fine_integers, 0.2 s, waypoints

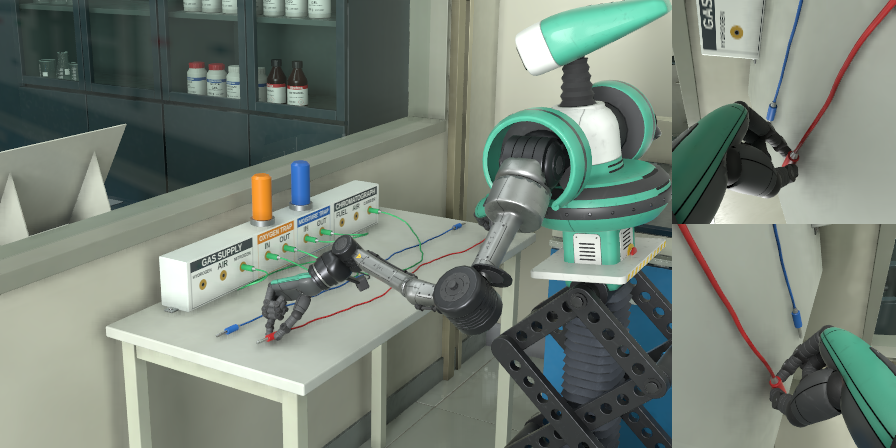R 408 -455 800, -4 -65 -76, 100 -6 0, 1, tips 15 36 123, 16 59 124, 7 45 63, -11 43 56, -22 42 51. L 489 423 799, 7 64 -77, -99 11 0, 0, tips 15 -37 124, 16 -60 126, 7 -44 70, -10 -40 62, -21 -39 56. Base. Camera -616 1866 1574, 53 -80 -29, -83 -55 0
40834,-45535,79965,18743,17606,-6973,83,1540,3602,12268,1628,5892,12440,675,4479,6271,-1054,4287,5611,-2190,4153,5084,48931,42303,79949,-17070,18994,6183,0,1487,-3700,12426,1598,-5965,12565,674,-4362,6954,-992,-4049,6162,-2065,-3928,5568,0,0,0

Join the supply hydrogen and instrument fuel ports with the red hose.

43337,-43881,83965,17220,18620,-6880,23,1590,4101,12218,1677,5341,12290,671,4405,6339,-1076,4309,5588,-2144,4155,5074,50317,42020,82949,-15682,19836,6118,0,1587,-4801,12026,1746,-4816,12165,674,-4360,6658,-998,-4055,5982,-2074,-3915,5424,112,-10,9
